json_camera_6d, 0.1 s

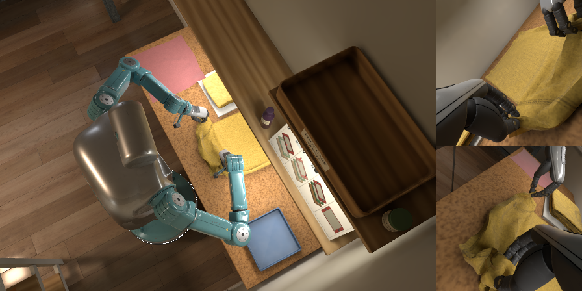R 36 95 1703, 8 52 85, -30 -80 52, 28, tips 15 26 125, 21 68 125, 4 68 125. L -87 -123 1768, 1 30 95, -99 14 -4, 0, tips 17 -44 122, 24 -56 125, 4 -53 124. Base. Camera 1698, -1 -30 -95
{"right": {"position": [0.036, 0.095, 1.703], "rotation": [-0.951, 0.296, -0.091, -0.299, -0.799, 0.521], "gripper": 0.028, "thumb": [0.015, 0.026, 0.125], "index": [0.021, 0.068, 0.125], "middle": [0.004, 0.068, 0.125]}, "left": {"position": [-0.087, -0.123, 1.768], "rotation": [0.146, 0.943, -0.298, -0.989, 0.141, -0.037], "gripper": 0.000, "thumb": [0.017, -0.044, 0.122], "index": [0.024, -0.056, 0.125], "middle": [0.004, -0.053, 0.124]}, "base": [0.000, 0.000, 0.000]}

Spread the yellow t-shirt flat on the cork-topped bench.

{"right": {"position": [0.036, 0.095, 1.703], "rotation": [-0.951, 0.296, -0.091, -0.299, -0.799, 0.521], "gripper": 0.031, "thumb": [0.015, 0.024, 0.125], "index": [0.021, 0.070, 0.125], "middle": [0.004, 0.070, 0.125]}, "left": {"position": [-0.087, -0.123, 1.768], "rotation": [0.145, 0.943, -0.298, -0.989, 0.141, -0.037], "gripper": 0.000, "thumb": [0.019, -0.066, 0.112], "index": [0.020, -0.039, 0.117], "middle": [0.004, -0.049, 0.121]}, "base": [0.000, 0.000, 0.000]}
